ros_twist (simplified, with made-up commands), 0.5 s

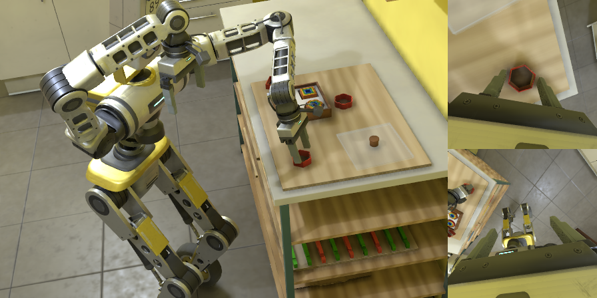R 315 -132 417, 0 0 -100, 0 -100 0, 110. L 451 184 50, 25 2 -97, 9 -100 0, 64. Base. Camera 1130 -1105 1247, -47 63 -62, 85 52 -11

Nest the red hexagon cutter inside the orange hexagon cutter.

right_twist: {linear: {x: 0.000, y: 0.000, z: 0.000}, angular: {x: 0.00, y: 0.00, z: 0.00}}
right_gripper: {position: 0.110}
left_twist: {linear: {x: 0.000, y: 0.000, z: -0.017}, angular: {x: 0.00, y: 0.00, z: 0.00}}
left_gripper: {position: 0.064}
cmd_vel: {linear: {x: 0.000, y: 0.000}, angular: {z: 0.000}}
